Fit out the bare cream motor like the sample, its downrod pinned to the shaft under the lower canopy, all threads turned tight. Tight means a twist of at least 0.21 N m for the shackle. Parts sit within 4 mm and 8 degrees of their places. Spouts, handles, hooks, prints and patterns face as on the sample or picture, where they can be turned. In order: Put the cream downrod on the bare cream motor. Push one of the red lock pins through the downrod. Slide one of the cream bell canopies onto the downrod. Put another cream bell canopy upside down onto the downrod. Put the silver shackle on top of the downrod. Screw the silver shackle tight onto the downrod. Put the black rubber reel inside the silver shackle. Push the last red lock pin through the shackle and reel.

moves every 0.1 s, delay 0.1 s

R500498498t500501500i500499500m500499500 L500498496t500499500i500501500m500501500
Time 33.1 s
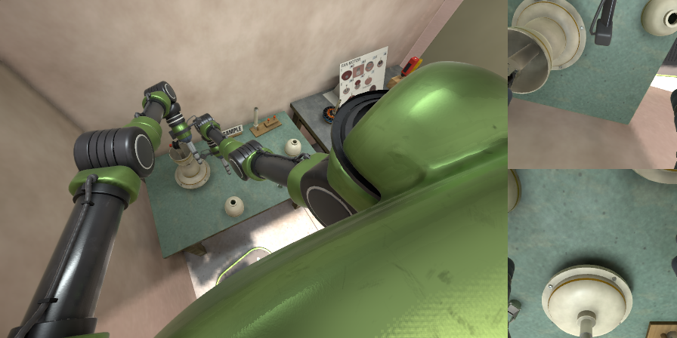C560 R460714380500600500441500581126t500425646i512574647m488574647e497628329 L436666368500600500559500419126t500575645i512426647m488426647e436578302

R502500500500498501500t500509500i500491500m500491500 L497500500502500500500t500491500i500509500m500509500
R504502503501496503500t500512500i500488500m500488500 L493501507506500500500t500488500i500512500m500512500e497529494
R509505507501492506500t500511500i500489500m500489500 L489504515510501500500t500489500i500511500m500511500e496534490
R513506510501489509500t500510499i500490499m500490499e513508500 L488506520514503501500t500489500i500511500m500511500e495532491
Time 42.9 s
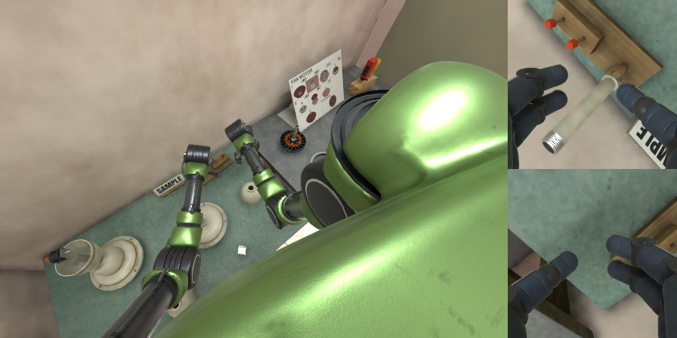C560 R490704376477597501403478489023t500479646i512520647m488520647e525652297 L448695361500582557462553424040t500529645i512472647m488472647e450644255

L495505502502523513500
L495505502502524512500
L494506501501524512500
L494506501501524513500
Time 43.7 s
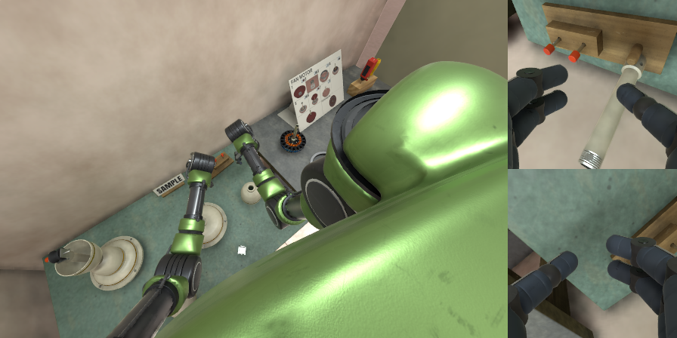C560 R490704376477597501403478489023t500479646i512520647m488520647e525652297 L445699363506580559418538457040t500529645i512472647m488472647e450646251

L502502505503521517500
L499504505504521517500
L491509502503521516500
L483515499503522515500
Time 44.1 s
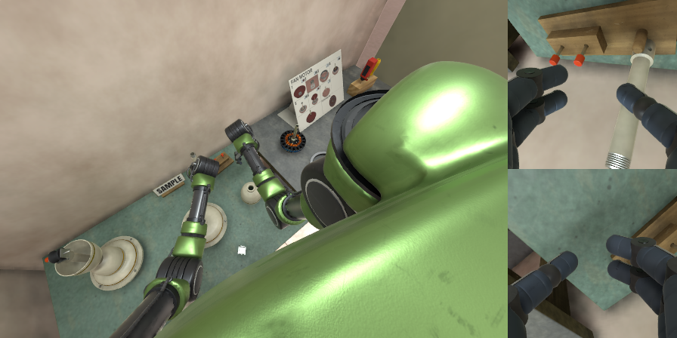C560 R490704376477597501403478489023t500479646i512520647m488520647e525652297 L446700365506580560405524478040t500529645i512472647m488472647e451647249

L472523494501523514500
L465529491501523513500
L461532491500522512500
L462532494500520511500
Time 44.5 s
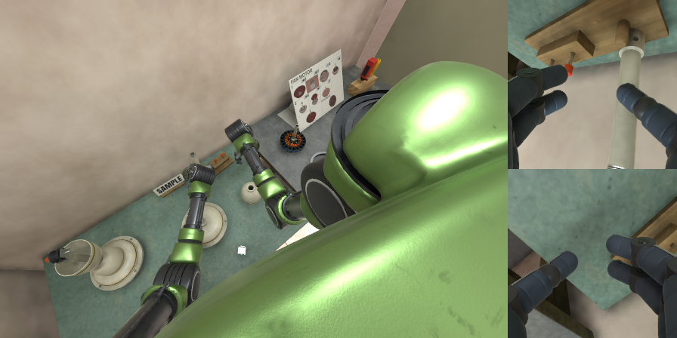C560 R490704376477597501403478489023t500479646i512520647m488520647e525652297 L438707364509580560400510501040t500529645i512472647m488472647e447649244

L469526503500516508500
L479519511500511506500
L489511512
L495505508500503502500
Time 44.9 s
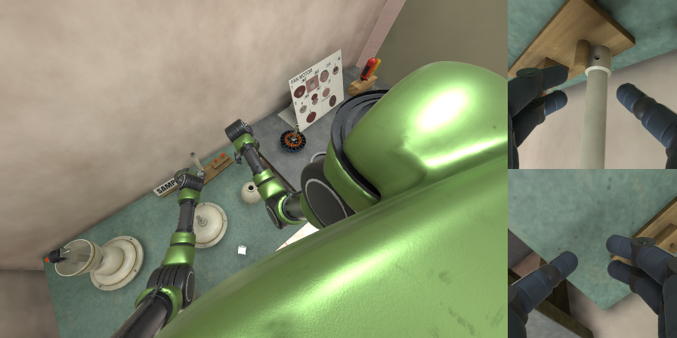C560 R490704377477597501403478489023t500479646i512520647m488520647e526652297 L429715366512581558402501518040t500529645i512472647m488472647e445648247

hold
hold
hold
hold
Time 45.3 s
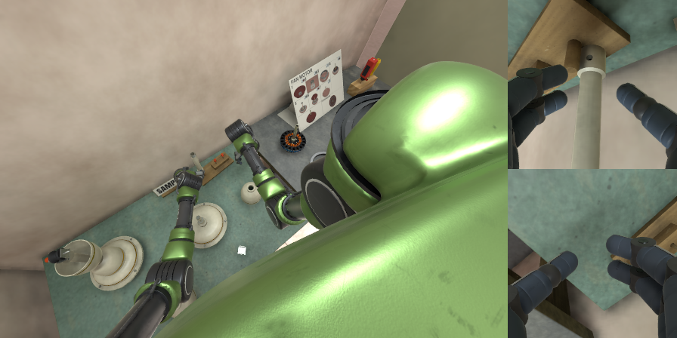C560 R490704376477597501403478489023t500479646i512520647m488520647e525652297 L428716367512581557402500520040t500529645i512472647m488472647e444647248

hold
hold
L500499500
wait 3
L502499506
L503500513
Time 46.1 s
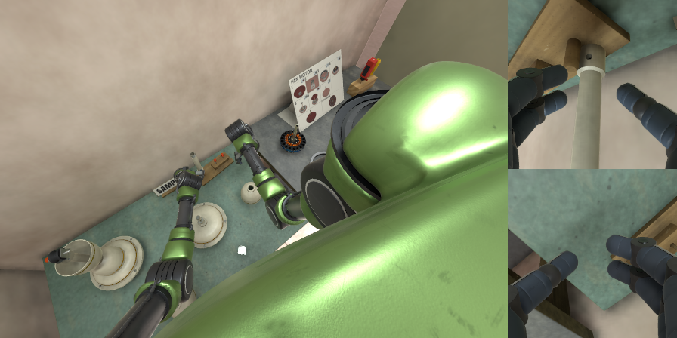C560 R490704376477597501403478489023t500479646i512520647m488520647e525652297 L428716367512581558402500520040t500529645i512472647m488472647e445647249

L505499520
L505499523t500496500i500504500m500504500
L504499521i500505500m500505500
L503499516t500496500i500505500m500505500
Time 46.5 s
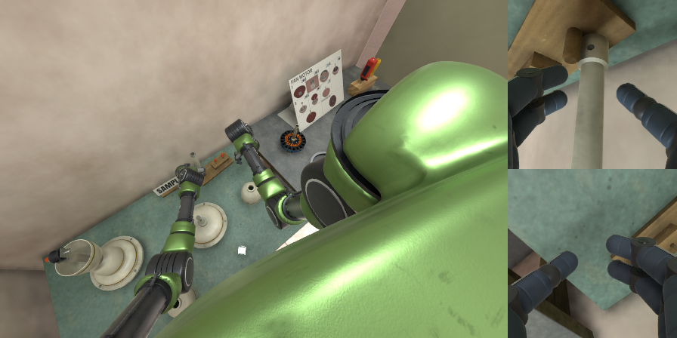C560 R490704376477597501403478489023t500479646i512520647m488520647e525652297 L429716372512581558402500520039t500528645i512473647m488473647e445644254

L502499509t500496500i500505500m500505500
Lt500496500i500505500m500505500
Lt500496500i500505500m500505500
Lt500496500i500505500m500505500
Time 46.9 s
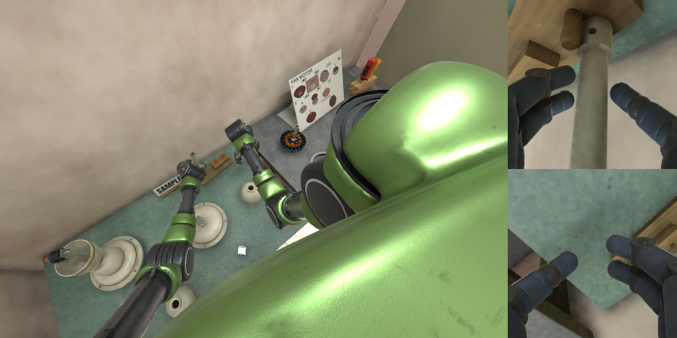C560 R490704376477597501403478489023t500479646i512520647m488520647e525652297 L430716377512581558402500520026t500522645i512480647m488480647e445641259

L500499499t500496500i500505500m500505500
Lt500496500i500505500m500505500
Lt500501500i500500499m500502500
Lt500490496i500508497m500508497
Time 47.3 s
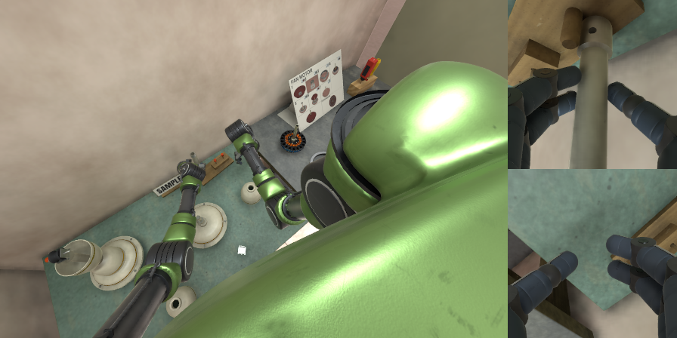C560 R490704376477597501403478489023t500479646i512520647m488520647e525652297 L430716377512581558402500520020t500520646i512483647m488484647e445641259

Lt500479490i500516493m500516493
Lt500471485i500522490m500522490
L500497499t500473486i500522490
R496499501500497499500 L500490499t500474487
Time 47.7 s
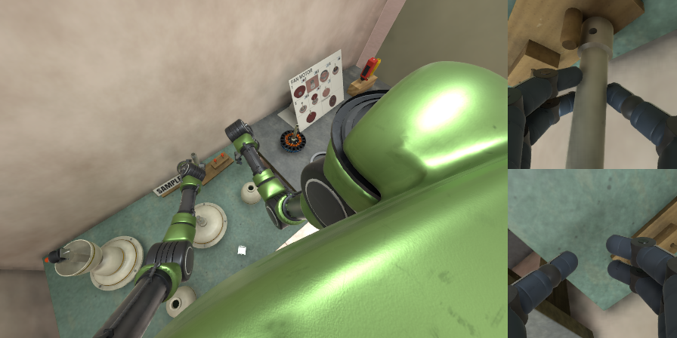C560 R490704376477597501403478489023t500479646i512520647m488520647e525652297 L430716377512581557402500520016t500517644i512484646m488485646e445641259

R491499505501494498500 L500482499t500475488m500522490
R484498509501490497500 L500474499
R479498513502486496500 L500469498
R473498517502483495500 L499465498500499500500
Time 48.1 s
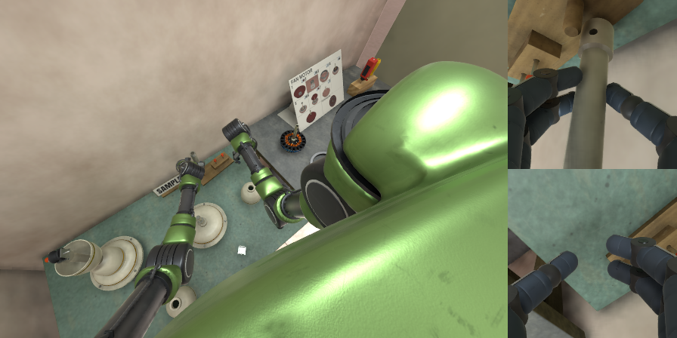C560 R488704378479598500404480483023t500479646i512520647m488520647e524652298 L430711377511581557402500520016t500517644i512484646m488485646e445642258

R469498519502480494500 L498463497500497500500
R466497521503478494500 L494462493500491499500
R464497521503477493500 L489462490500485499500
R464498522503476493500 L485462486500480500500
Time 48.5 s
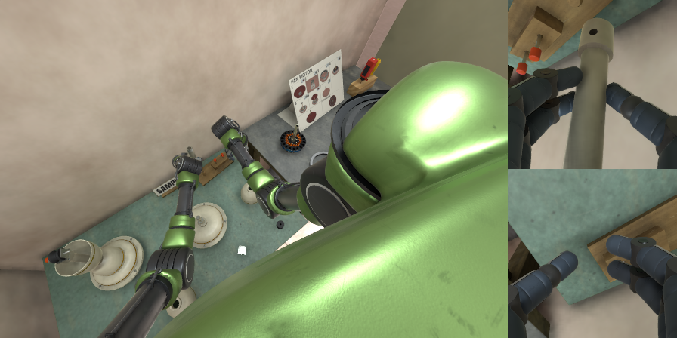C560 R479704385485599498408486463023t500479646i512520647m488520647e518649305 L429700376509581558401500515016t500517644i512484646m488485646e445644255

R463499522503476493500 L482463483500476500500
R465498521503476494500 L479462480500474501500
R467498519503477494500 L478460478500473500500
R471502516503479494500 L477459478500473500500
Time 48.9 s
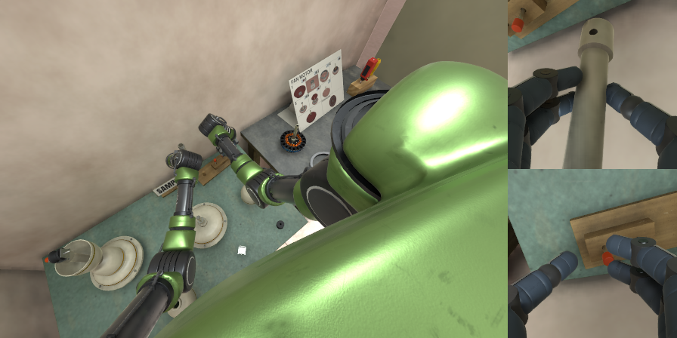C560 R467704393494600498422494438023t500479646i512520647m488520647e508643313 L422688370493581558401500487016t500517644i512484646m488485646e446645253

R476509513503482494500 L477459478500473500500
R483516509502487496500 L477460478500473500500
R489521505501491498500 L478461478500474501500
R495517502 L479463478500475501500
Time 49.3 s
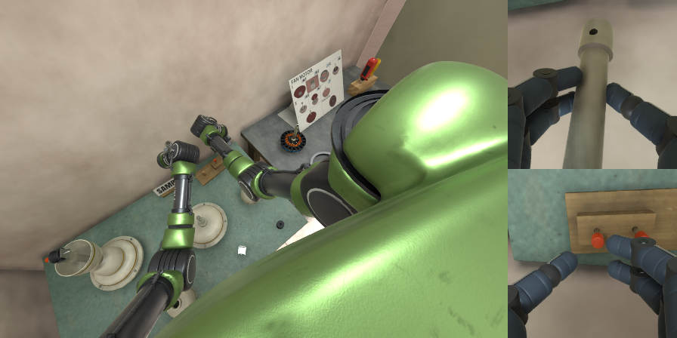C560 R461708397500600500432499426023t500479646i512520647m488520647e503639317 L415676364477581554408500460016t500517644i512484646m488485646e446644255

L481466480500477501500
L484471483500481500500
L488478486500485500500
L492485491500490500500
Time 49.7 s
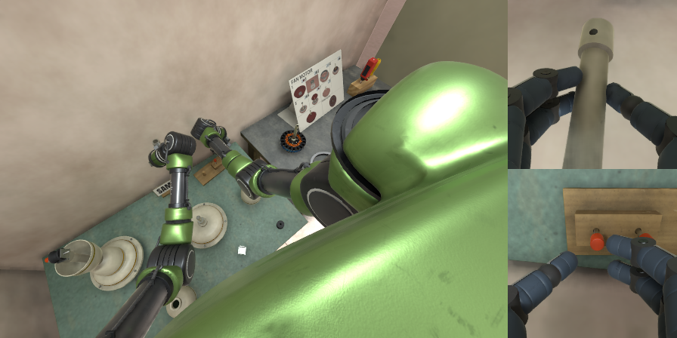C560 R460711397500600500434499425023t500479646i512520647m488520647e503638317 L409667359466581548419500442016t500517644i512484646m488485646e446642258

hold
hold
hold
hold
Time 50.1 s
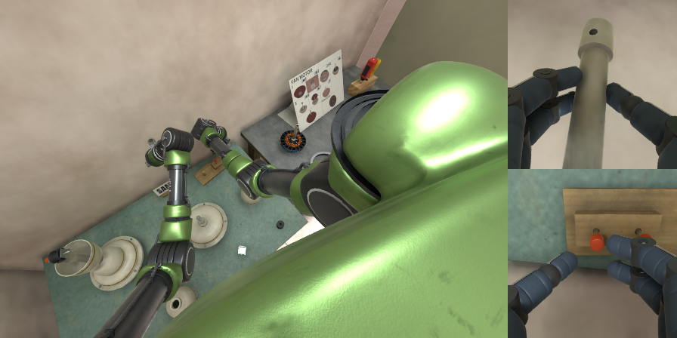C560 R460711397499600500434499425023t500479646i512520647m488520647e503638317 L408665358463581546422500438016t500517644i512484646m488485646e446641259

R501508499501500499500
R501516499501501499500t500504500i500496500m500496500
R500520499t500505500i500495500m500495500
R500518499t500505500i500495500m500495500
R500512499t500505500i500495500m500495500 Lt500476489i500523490m500523489
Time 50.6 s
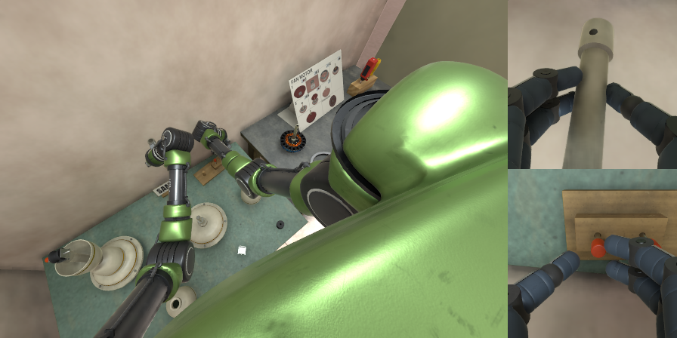C560 R461714397500600500433500425018t500482646i512517647m488517647e502638318 L408665358463581546422500438016t500517644i512484646m488485646e446641259

Rt500505500i500495500m500495500
Rt500505500i500495500m500495500
Rt500505500i500494500m500494500
Rt500503500i500494500m500494500
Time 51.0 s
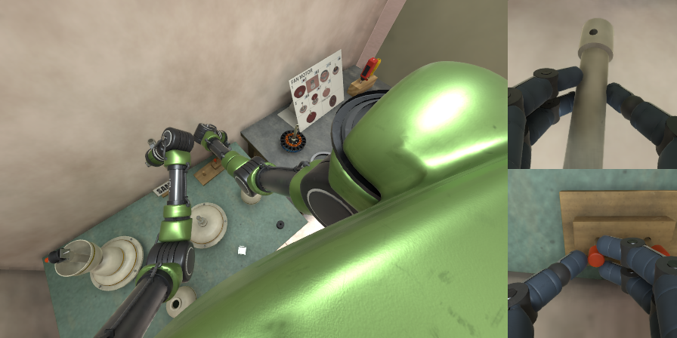C560 R461718397500600500433501426007t500488646i512512647m488512647e501637319 L408665358463581546422500438016t500517644i512484646m488485646e446641259

Rt500503499i500498499m500498499
Rt500508496i500495497m500495497
Rt500513493i500492495m500492495
Rt500513493i500490495m500490495
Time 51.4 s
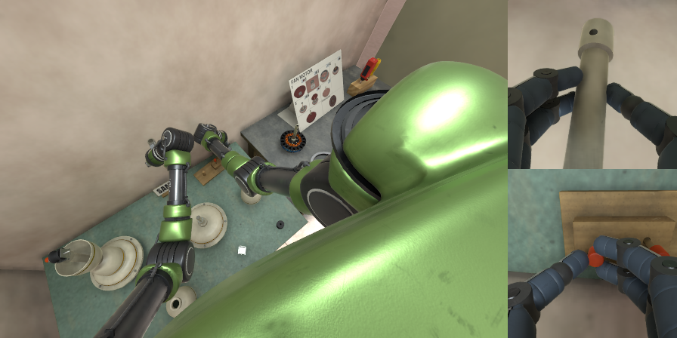C560 R461718397500600500433501426003t500490645i512510647m488510647e501637319 L408665358463581546422500438016t500517644i512484646m488485646e446641259

hold
Rt500511495
hold
R500494499
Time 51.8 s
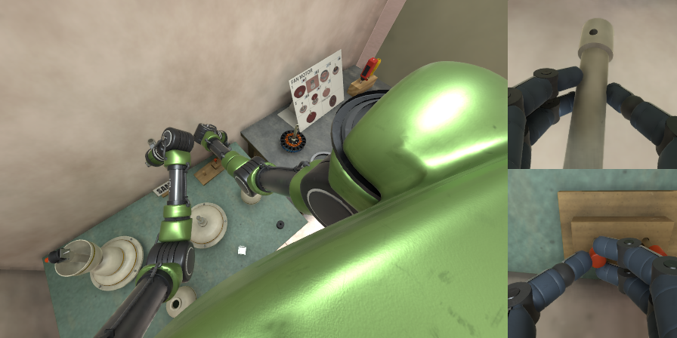C560 R461718397500600500433500426001t500491644i512509646m488509646e501637319 L408665358463581546422500438016t500517644i512484646m488485646e446641259

R500486499
R500476499
R500469498501500501500
R498469498504501503500
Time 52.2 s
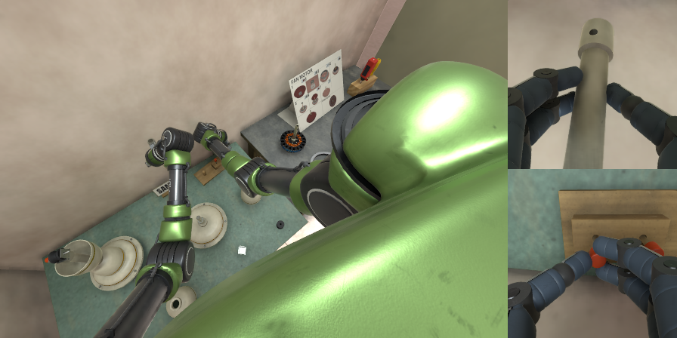C560 R461714397500600500433501426001t500491644i512509646m488509646e502638318 L408665358463581546422500438016t500517644i512484646m488485646e446641259

R496474497509503506500
R494482495513505509500
R492489494517507512500
R491493492519508515500
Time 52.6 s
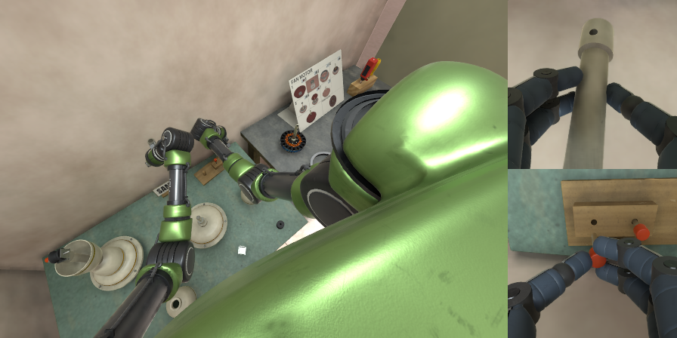C560 R459706397494599510431503428001t500491644i512509646m488509646e506643311 L408665358463581546422500438016t500517644i512484646m488485646e446641259

R491494490520508517500
R493492488519507518500
R494491484519507519500
R496490481518506519500
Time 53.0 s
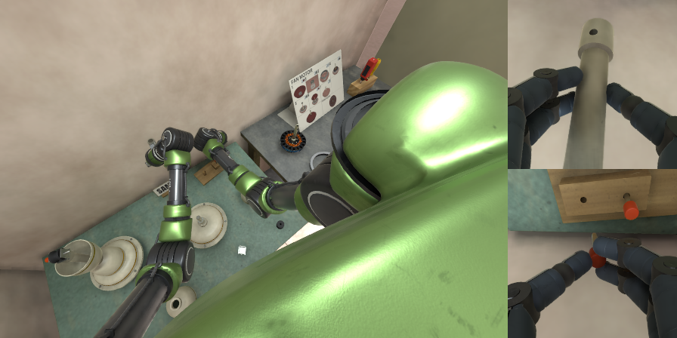C560 R456704395480593531425505435001t500491644i512509646m488509646e513649301 L408665358463581546422500438016t500517644i512484646m488485646e446641259

R498489476518506520500
R501487472518505520500
R504485467517504521500
R506484465516503521500
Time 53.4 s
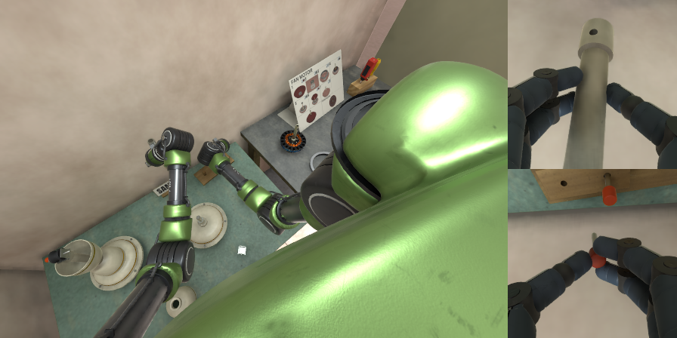C560 R455701389465580549420502440001t500491644i512509646m488509646e524653288 L408665358463581546422500438016t500517644i512484646m488485646e446641259

R508483464515502520500
R509484466513501518500
R509485471510501515500
R507489478507500511500
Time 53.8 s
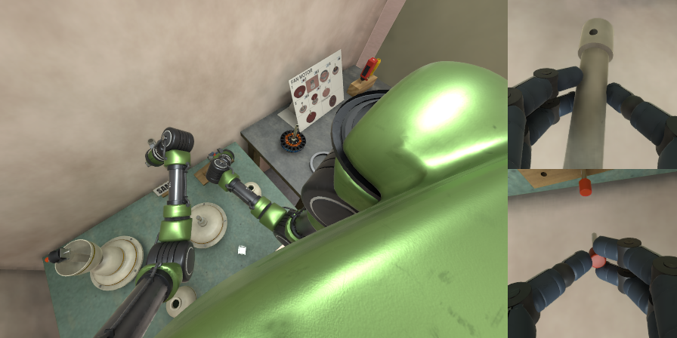C560 R456696379452562562419495442001t500491644i512509646m488509646e536655277 L408665358463581546422500438016t500517644i512484646m488485646e445641260

R504493487504500507500
hold
hold
hold
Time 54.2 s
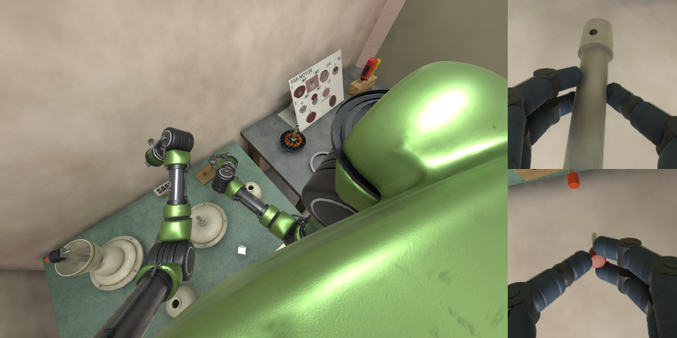C560 R457694375447555564419491442001t500491644i512509646m488509646e539655274 L408665358463581546422500438016t500517644i512484646m488485646e445641260

hold
Lt500477490m500523488
B493500500
B482501500
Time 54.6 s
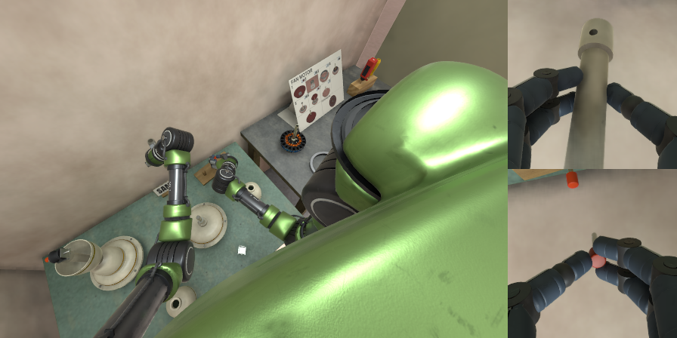C560 R458694374447555564419491442001t500491644i512509646m488509646e540655273 L408665358463581546422500438016t500518644i512485646m488486646e446641259

B468501500
B456502500
B446502500
B438503500
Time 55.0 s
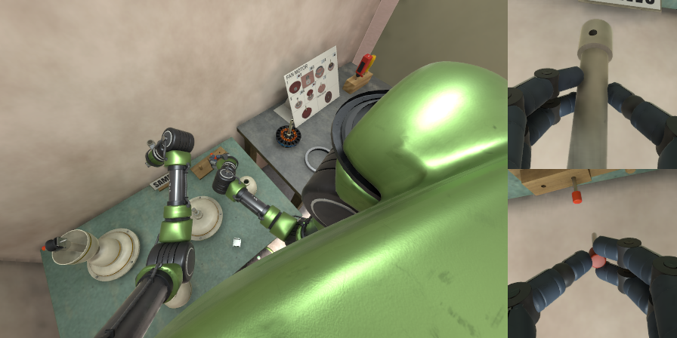C561 R458694374447555564419491442001t500491644i512509646m488509646e541655272 L409665357463581546422500438016t500518644i512485646m488486645e446642258

B434503500
B432503500
B434503500
B438503500
